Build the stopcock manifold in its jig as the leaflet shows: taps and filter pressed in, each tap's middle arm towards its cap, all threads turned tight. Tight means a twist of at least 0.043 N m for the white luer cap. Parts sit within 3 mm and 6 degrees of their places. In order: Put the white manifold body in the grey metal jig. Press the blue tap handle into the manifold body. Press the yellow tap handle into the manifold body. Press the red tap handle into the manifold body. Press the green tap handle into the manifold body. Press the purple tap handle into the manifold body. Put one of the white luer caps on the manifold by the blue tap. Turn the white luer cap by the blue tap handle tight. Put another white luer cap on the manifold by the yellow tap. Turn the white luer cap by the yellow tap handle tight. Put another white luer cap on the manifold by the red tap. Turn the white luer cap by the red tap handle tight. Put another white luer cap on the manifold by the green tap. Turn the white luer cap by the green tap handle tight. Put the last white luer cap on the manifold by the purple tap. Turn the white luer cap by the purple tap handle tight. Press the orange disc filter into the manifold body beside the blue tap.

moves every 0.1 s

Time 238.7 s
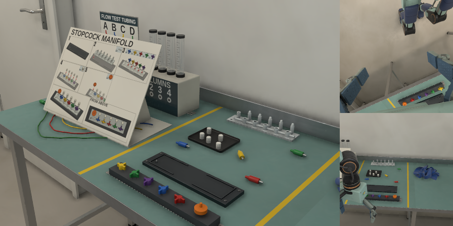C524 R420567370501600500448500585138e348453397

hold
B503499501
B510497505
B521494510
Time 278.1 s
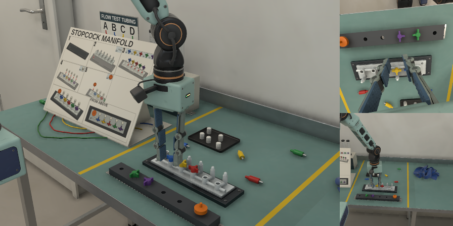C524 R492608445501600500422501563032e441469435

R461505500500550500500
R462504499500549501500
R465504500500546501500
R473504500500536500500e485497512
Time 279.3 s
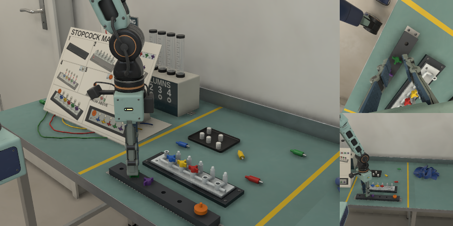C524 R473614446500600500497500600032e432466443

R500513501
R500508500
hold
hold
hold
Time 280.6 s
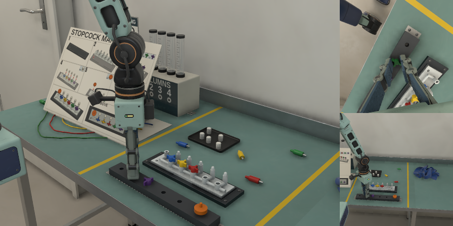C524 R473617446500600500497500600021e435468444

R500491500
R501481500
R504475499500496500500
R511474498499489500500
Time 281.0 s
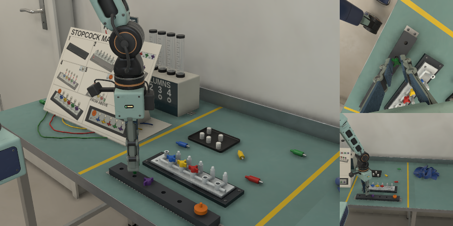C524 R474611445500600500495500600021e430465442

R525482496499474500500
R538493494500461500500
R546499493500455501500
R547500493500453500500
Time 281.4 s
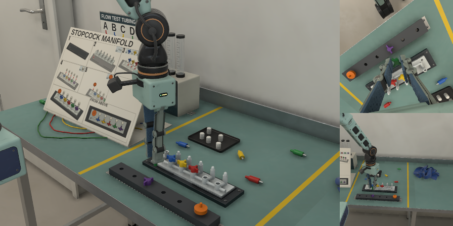C524 R489605443500600500446500584021e435466438

R547500493501452499500
R547501492501452499500
R544502493501454500500
R537504494500459500500
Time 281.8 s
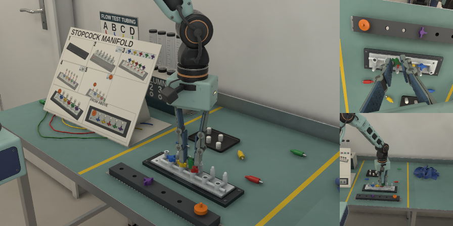C524 R508606440499600500405499530021e448473431

R524508496500468499500
R511511499501479499500
R503508500500489499500
hold
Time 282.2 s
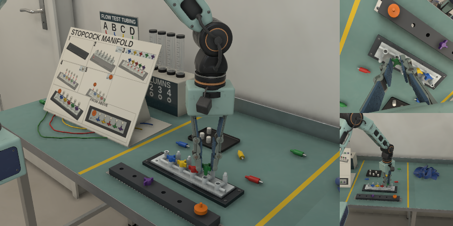C524 R515609439500600500400500495021e454477428

hold
hold
hold
R500505500
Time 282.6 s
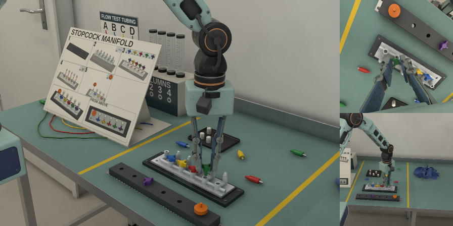C524 R515609439500600500400500495021e454477428

R500511500
R500513500
R500511500
R500507500
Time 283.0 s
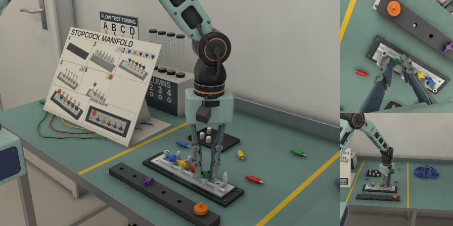C524 R515614439500600500400500495021e457479429

hold
hold
R500506500
R500509500
R500511500
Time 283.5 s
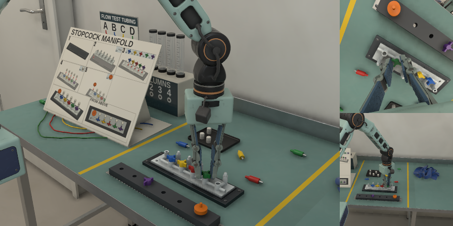C524 R515614439500600500400500495021e457479429

R500512500
R500512500500500500500
hold
hold
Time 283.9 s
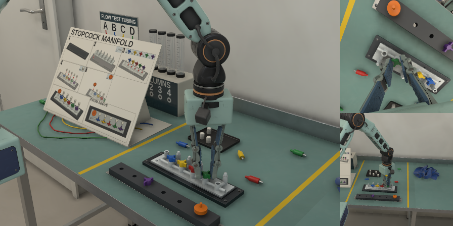C524 R515614439501600501400501495021e457479428

R500507500
R500502500
R500501500
R500501500499500500511
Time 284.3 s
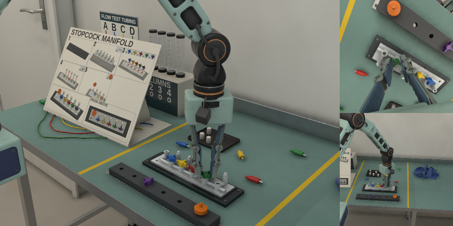C524 R515614439500600501400501495021e457479428

hold
hold
hold
hold
hold
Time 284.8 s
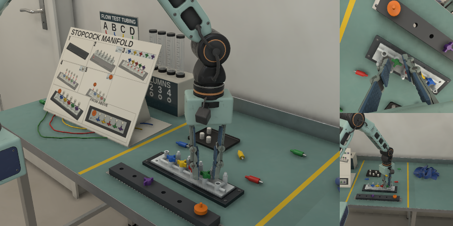C524 R515614439501600500400501495032e457479428

R500490500
R498481500500503500500
R488481499500517500500
R476489498500533500500e479485511
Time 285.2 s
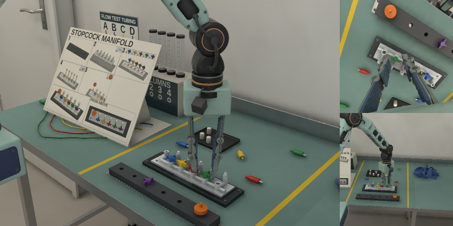C524 R513609438501600500400501506032e452475429

R469497498500544500500e478487515
R464502499500550500500e480489516
R464504498500551501500
R464505498500552501500
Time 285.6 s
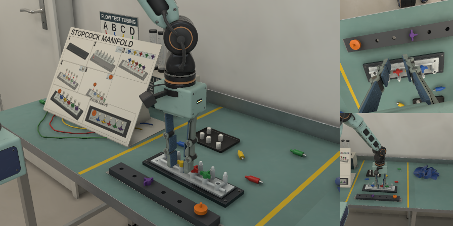C524 R499608438501600500428500569032e443470435

R465505498500550500500
R468504498499546500500
R475503498499536501500
R483503499500524501500
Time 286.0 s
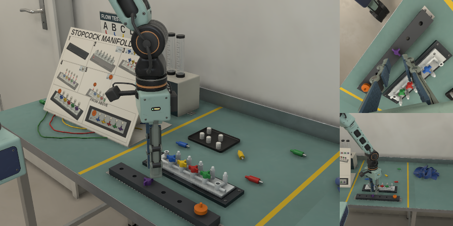C524 R485610437501600500486500599032e436467440

R491502500500513501500
hold
hold
R500500500500499500500
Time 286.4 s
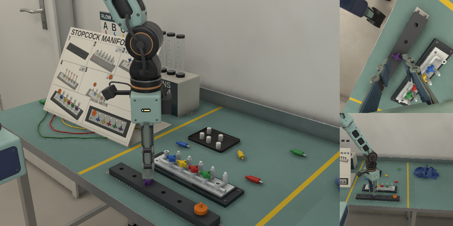C524 R483611437500600500497500600032e435467440

hold
hold
R501507500
R501514501500501500500
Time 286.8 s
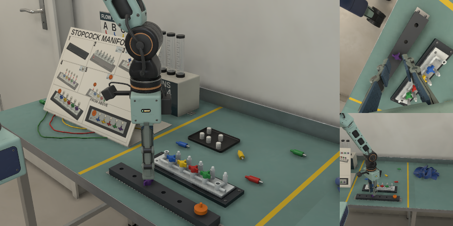C524 R483612437500600500497500600032e436467440

R501516501
R500513500
R499508499
hold
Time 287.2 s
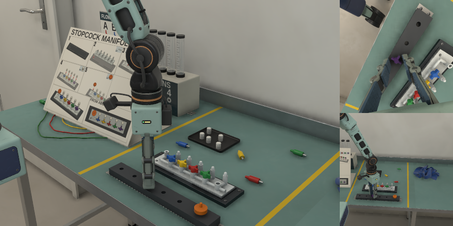C524 R483617437500600500498500600032e441470441

R500500500
R500500501500500500468
hold
R500500500
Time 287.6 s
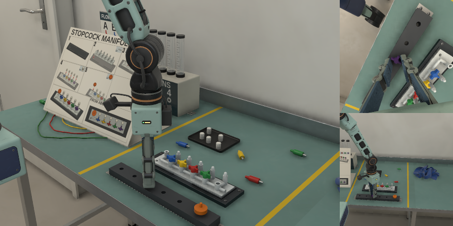C524 R483617437500600500498500600022e441470441

hold
hold
hold
hold
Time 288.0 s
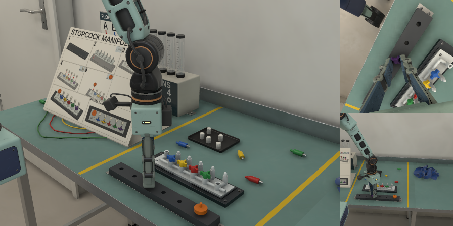C524 R483617437500600500498500600021e441470441

hold
R500489500
R502478500500501500500
R510472499500510500500
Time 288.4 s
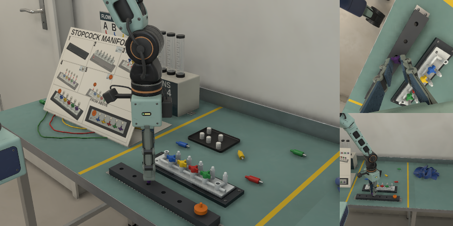C524 R484611437500600500500500600021e437468441

R521474498500522500500
R535484496500537500500
R546495495499549500500
R552501494499555500500
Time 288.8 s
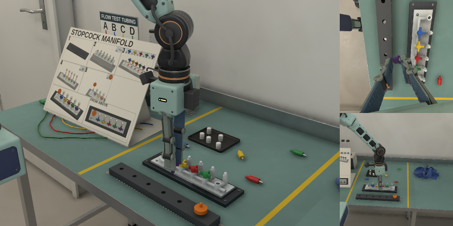C524 R500605435499600499556501583021e439471445

R552501494500555499500
R549501494500554498500
R545502495500551499500e524533519
R531508497500540499500
